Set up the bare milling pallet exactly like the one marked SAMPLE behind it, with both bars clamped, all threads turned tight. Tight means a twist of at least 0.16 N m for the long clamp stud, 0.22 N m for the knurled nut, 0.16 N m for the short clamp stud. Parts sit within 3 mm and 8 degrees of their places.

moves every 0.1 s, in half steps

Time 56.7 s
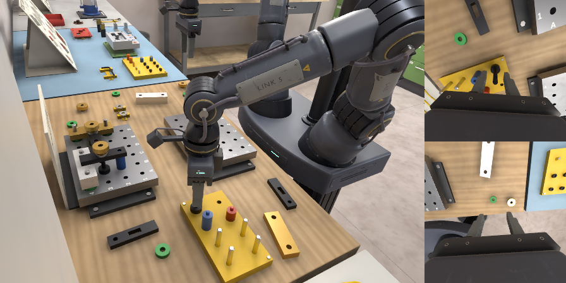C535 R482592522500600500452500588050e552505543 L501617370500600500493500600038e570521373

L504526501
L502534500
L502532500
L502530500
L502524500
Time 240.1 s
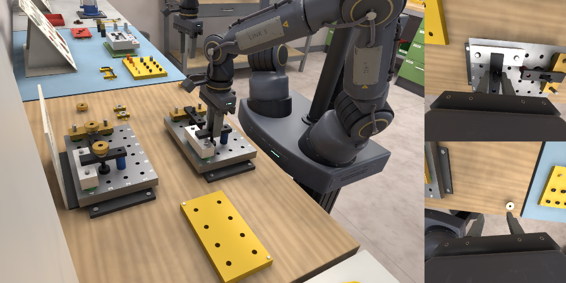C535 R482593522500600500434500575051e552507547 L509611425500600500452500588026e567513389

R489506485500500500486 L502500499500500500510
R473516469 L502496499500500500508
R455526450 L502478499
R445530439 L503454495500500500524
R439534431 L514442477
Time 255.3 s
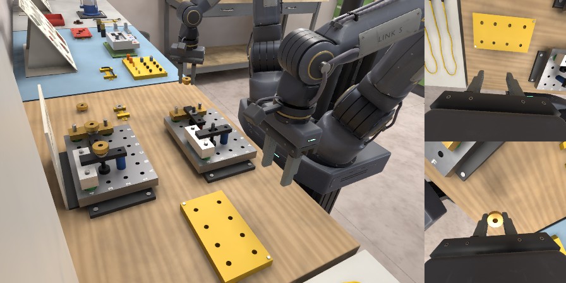C535 R484612504500600501400499506032e538502528 L539592365500600500452500588050e608505388

R523476390498438500500
R523476390498436500500e499492446
R523476390498436500500e499492438
R521476390498436500500
R520478394498438500500
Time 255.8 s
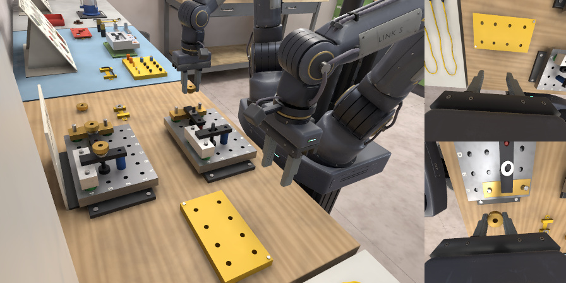C535 R490605473500600501416500446032e537500514 L539592364500600500452500588050e608505388

R521478396498440500500
R519482406498446500500
R515494430498460500500
R509508457500474500500
R503510480
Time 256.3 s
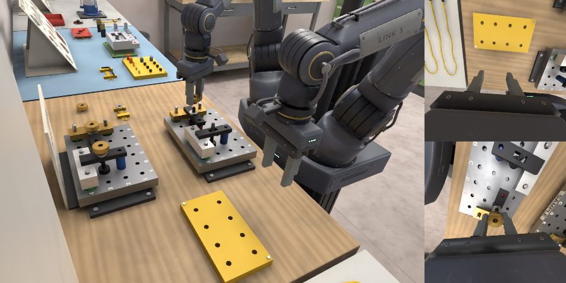C535 R494603452500600501445501417032e536500501 L539592364500600500452500588050e608505388

R501506496
R501500502498500500500
hold
hold
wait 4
R501506502500500502500
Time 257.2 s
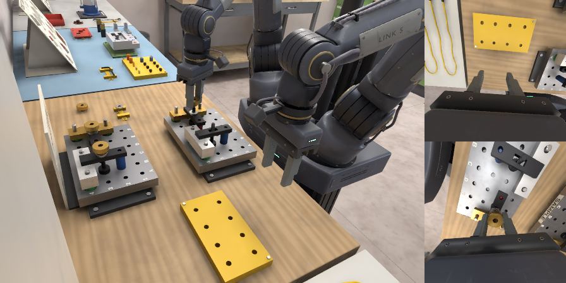C535 R494604451500600500446500416032e535501500 L539592364500600500452500588050e608505388

R501510502
R503512503
R501510502
R501512502
R501514502
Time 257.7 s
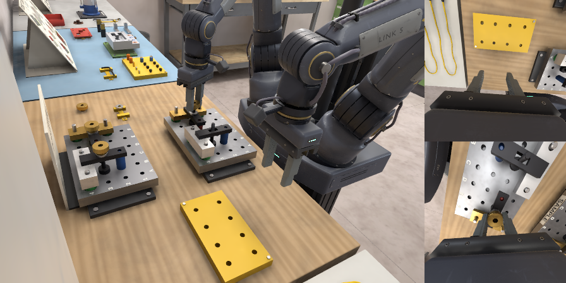C535 R494607451499600500446500416032e535501499 L539592364500600500452500588050e608505388

R501510502
hold
R501500502502500500500
hold
hold
R500500502502542500500e515500479
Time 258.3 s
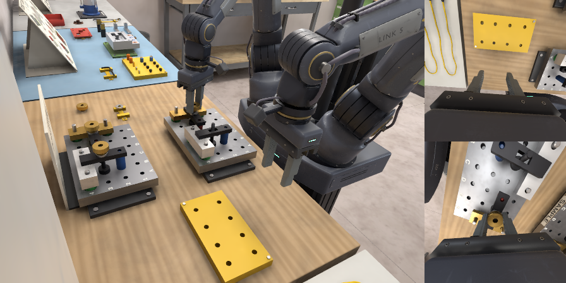C535 R494608451499600500446500416032e534501498 L539592364500600500452500588050e608505388

R500500502502586500500
R500500502502608500500
R500500502502608500500e527502463
R500500502502606500500
R500500502500608500500
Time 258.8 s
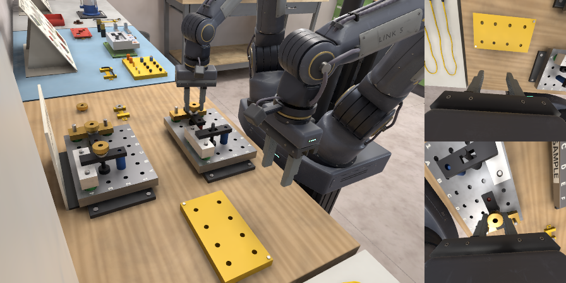C535 R494609451500600500402500478032e541501490 L539592364500600500452500588050e608505388

R501500502500606500500e531508458
R501500502500606500500
R501500502500608500500
R501500502500606498500e532516452
R501500502500606498500
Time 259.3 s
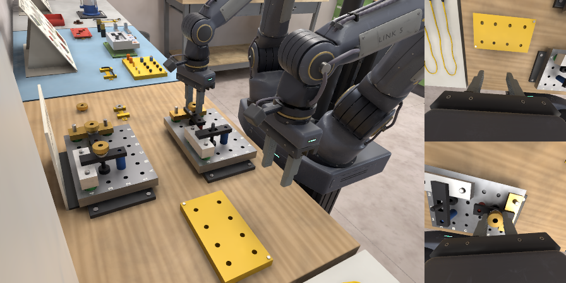C535 R494609451500600500434500575032e550503480 L539592364500600500452500588050e608505388

R501500502500604500500
R501500502500606500500
R501500502500606500500e532528446
R501500502500606500500
R501500502500606500500
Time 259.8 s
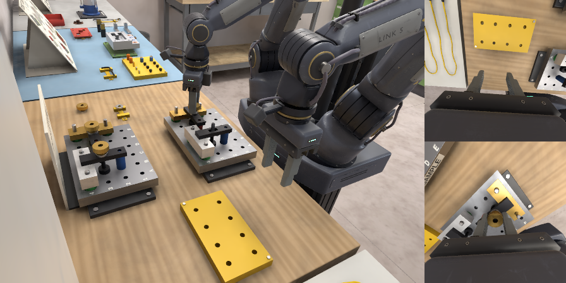C535 R494609451501600500524500597032e559509467 L539592364500600500452500588050e608505388

R501500502498606500500e529536449
R501500502498608500500
R501500502500606500500
R501500502500604500500
R501500502500606500500e522546452
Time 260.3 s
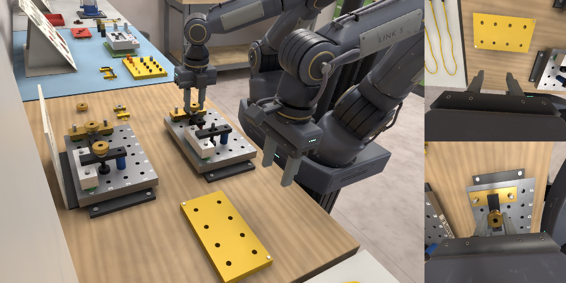C535 R494609451500600499593500536032e566519455 L539592364500600500452500588050e608505388

R501500502500606500500
R502500500500608500500
R502500500500598502500e515548463
R502500500500562502500
R502500500500524500500
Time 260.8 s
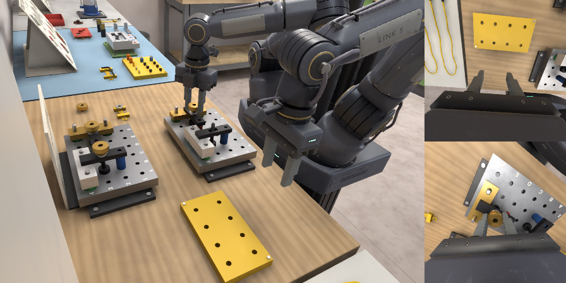C535 R494609451500600499590500457032e570531445 L539592364500600500452500588050e608505388

hold
hold
R501500502500498500510
hold
hold
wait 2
